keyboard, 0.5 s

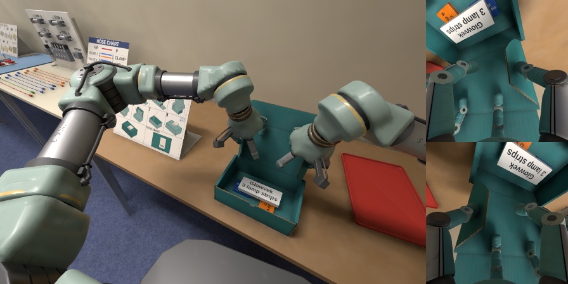R 231 354 348, 5 89 45, -84 -21 50, 68, tips 0 -42 147, 35 20 146, -38 20 147. L 120 352 411, 36 89 28, -86 21 46, 69, tips 0 42 147, 36 -21 147, -39 -20 146. Base. Head 20 40. Camera 1349, 0 65 76, 100 0 0

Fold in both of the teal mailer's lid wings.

R> d13 r7 s9 k1 e2 l1 x3 thumb 0 -2 1 index 0 0 1 middle 4 0 0 L> a13 r7 w6 q2 j1 x2 thumb 0 3 0 middle 5 0 0
